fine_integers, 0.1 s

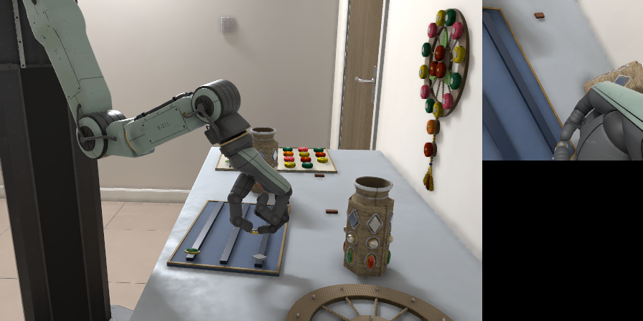R 613 245 52, 15 -31 -94, 41 88 -23, 2, tips 22 40 129, 24 69 131, 8 54 76, -14 52 67. Camera 1261 -188 431, -82 50 -29, 52 85 1
61269,24514,5158,5793,28384,-4094,237,2177,3988,12883,2433,6897,13069,822,5374,7591,-1357,5219,6749

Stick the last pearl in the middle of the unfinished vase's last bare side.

62173,27619,5660,5023,27010,-5009,0,2246,4681,12581,2569,6387,12761,825,5293,7653,-1356,5229,6752
